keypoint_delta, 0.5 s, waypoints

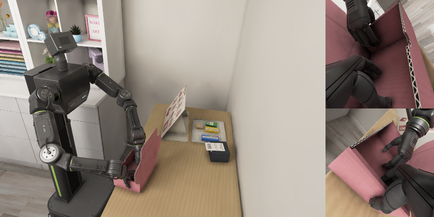R -140 945 833, 20 97 -15, 40 6 92, 20, tips 14 21 104, 17 54 104, 3 54 104, -10 52 101, -23 54 92. L -107 965 962, 6 100 0, -19 1 98, 50, tips 11 -9 104, 17 -73 105, 3 -70 105, -11 -71 102, -23 -72 92. Base. Camera 979, 1 50 87, 100 -3 0

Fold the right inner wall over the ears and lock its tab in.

R493507474523504556507494525t502529488i500488497m501494498r500499500l500500500 L501509500500499497498501506t502498500i501502500m500500500r500500500l500500500 B500500500
